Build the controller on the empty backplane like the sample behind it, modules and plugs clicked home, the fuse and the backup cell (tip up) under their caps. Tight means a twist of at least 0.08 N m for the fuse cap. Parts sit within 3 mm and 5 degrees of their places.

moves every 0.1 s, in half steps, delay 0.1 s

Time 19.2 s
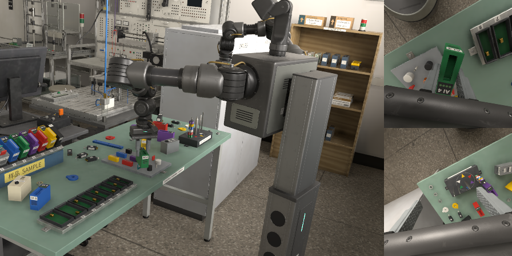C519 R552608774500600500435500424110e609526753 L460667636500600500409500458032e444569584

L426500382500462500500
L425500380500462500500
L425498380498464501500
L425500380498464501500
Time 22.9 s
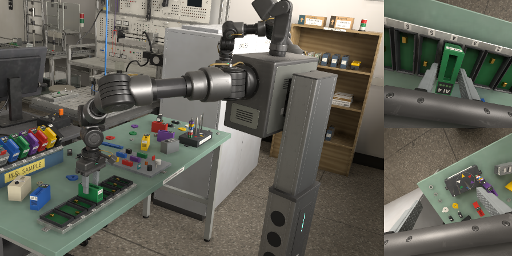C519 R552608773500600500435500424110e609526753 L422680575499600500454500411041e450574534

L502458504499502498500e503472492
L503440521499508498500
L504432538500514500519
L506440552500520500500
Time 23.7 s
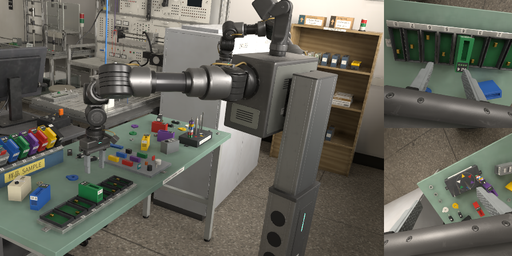C519 R552608774500600500435500424110e609526753 L423663586500600500442500418058e449566538

hold
hold
hold
hold
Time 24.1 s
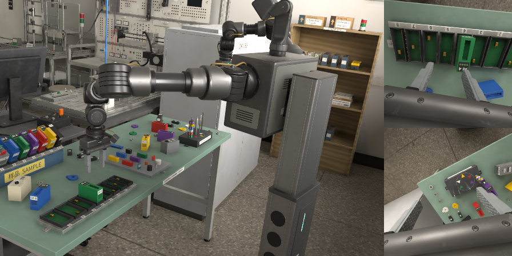C519 R552608773500600500435500424110e609526753 L423663586500600500442500419058e448566538

B501500498
B504500492
B509500482
B514500471
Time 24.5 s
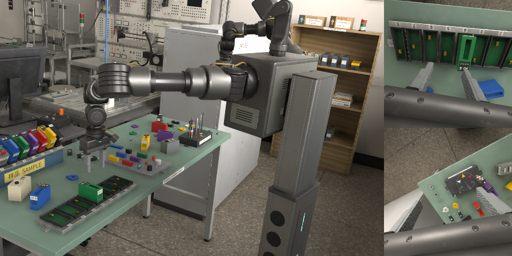C519 R553608774500600500434500425110e610526753 L423663587500600500441500419058e447566540

R501504506 L499500507 B519499461
B523499452
R503502503 B527499445
R503500501 L501500502 B530498439
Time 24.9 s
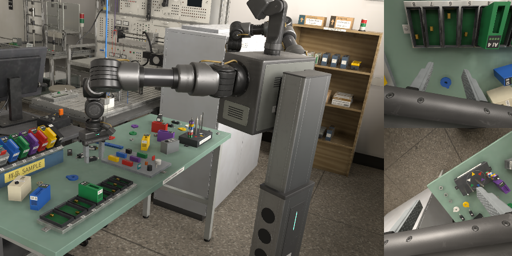C519 R565608782500600500426500432110e620526755 L416663611500600500433501426058e436566561

B534498431
R503500501 B537497425
B539497422
B540497417
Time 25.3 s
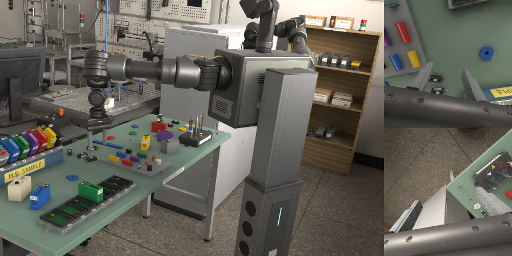C519 R590607794500600500415500447110e638526758 L411663654501600500420501440058e421566601

L503498503 B541497417
B542496415
B542496415
R503500501 B541497418
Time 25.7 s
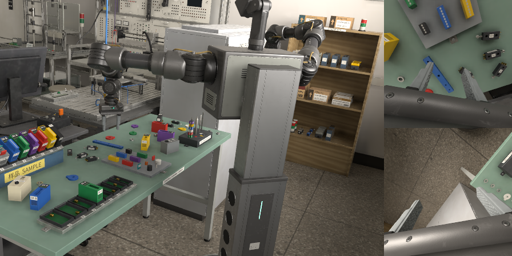C519 R624608802500600500405500470110e662526755 L416663710501600500408501461058e413566657

B540497421
B537497424
B535497426
B532497434
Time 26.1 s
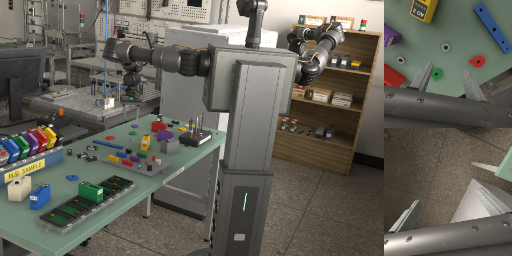C519 R658608802500600500400500493110e684526747 L434664761501600500401500483058e418566709

L499498498 B529498443
R497500499 B526498451
L497500497 B522498458
R496498500 L497500497 B517499466
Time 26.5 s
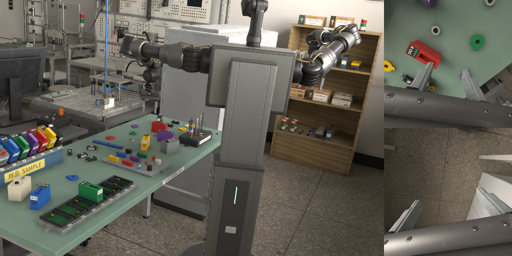C519 R681608798500600500400500508110e698526738 L453663792500600500400500499058e430566748

B511499476
L498498495 B507499484
R497496497 L498498495
hold
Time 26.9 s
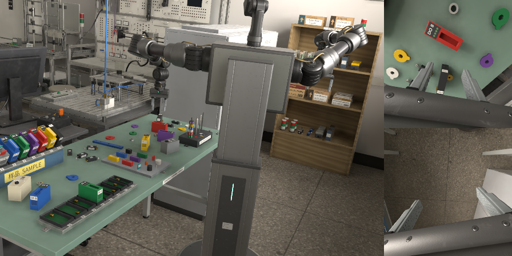C519 R692608794500600500401500517110e704526734 L465663809500600499400500508058e437566763

L497500499
hold
hold
hold
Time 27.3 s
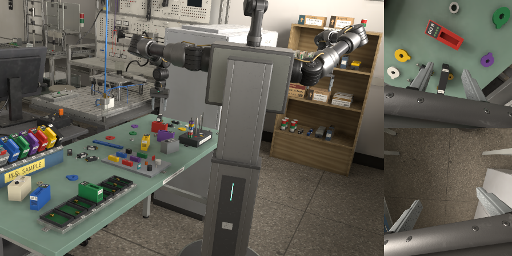C519 R692607794500600500402500518110e704526734 L465663809500600500400500509058e437566763

hold
hold
hold
hold
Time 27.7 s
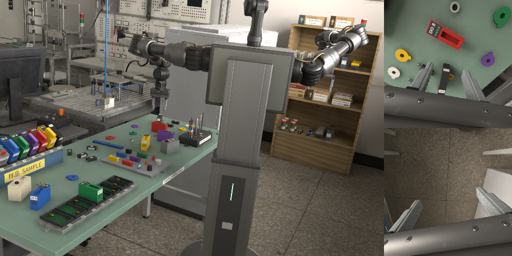C519 R693608793500600500402500518110e704526734 L466663809500600500400500509058e438566763

L501490522 B500500500
L501484548500498500500
L502488580
L504502594500498500500
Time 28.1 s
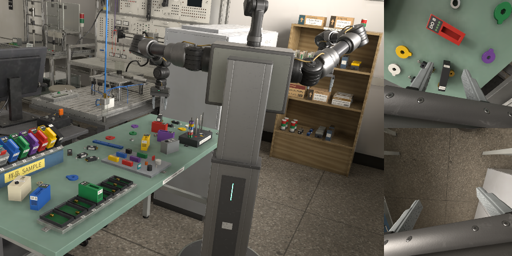C519 R693608793500600500402500518110e704526734 L466662814500600500400500508058e440566766

L504520583501498502500
L501530556
L500524524
hold
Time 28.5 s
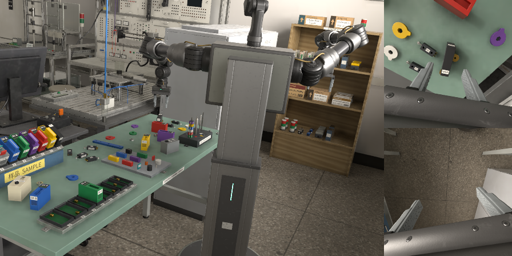C519 R693608794500600500402500518110e704526734 L467665829500600499400500507058e451568777

L499500498
hold
hold
L501524502500498500500
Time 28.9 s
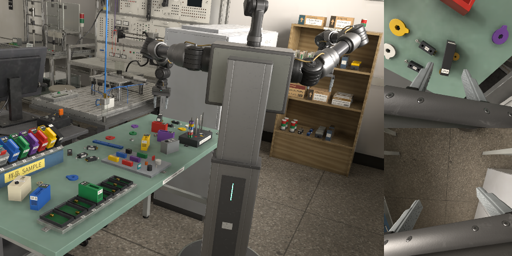C519 R693608793500600500402500518110e704526734 L466666830500600500400500507058e452569777

L499548503500498500484
L500564500500498500500e518532512
L501562502
L500558500
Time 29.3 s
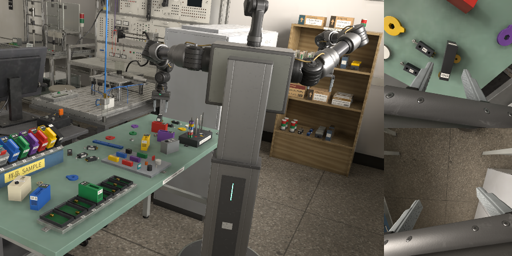C519 R693608793500600500402500518110e704526734 L466672831500600500400500506058e455574779

L499548498
L500528500
hold
hold
